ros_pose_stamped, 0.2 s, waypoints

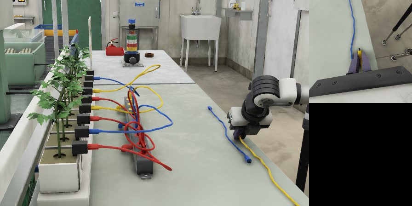R 606 65 19, -15 -63 -77, -97 23 0, 10. Base. Camera 1233 958 432, -35 -89 -29, -93 36 2
pose: {position: {x: 0.6056, y: 0.0646, z: 0.0192}, orientation: {x: 0.585, y: -0.735, z: 0.212, w: 0.268}}
gripper: {position: 0.0101}
base: {forward: 0.0000, left: 0.0000, turn_left: 0.000}

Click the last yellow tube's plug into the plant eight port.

pose: {position: {x: 0.6045, y: 0.0485, z: 0.0492}, orientation: {x: 0.610, y: -0.714, z: 0.221, w: 0.260}}
gripper: {position: 0.0000}
base: {forward: -0.0001, left: 0.0001, turn_left: 0.000}
